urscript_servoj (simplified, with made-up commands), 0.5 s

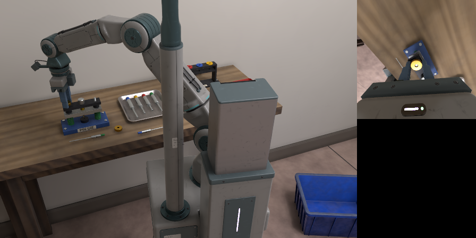R joints -54 35 4 76 -2 69 159, 384 489 117, 0 -1 -100, 98 -19 0, 29. Torso joints 352. Base. Camera -820 242 808, 82 -12 -56, -15 -99 -1
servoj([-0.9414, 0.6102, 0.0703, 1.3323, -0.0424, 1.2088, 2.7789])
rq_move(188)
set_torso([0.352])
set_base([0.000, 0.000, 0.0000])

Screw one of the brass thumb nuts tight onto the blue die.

servoj([-0.9615, 0.6052, 0.0412, 1.3375, -0.0287, 1.2010, 2.8920])
rq_move(255)
set_base([0.000, 0.000, -0.0002])
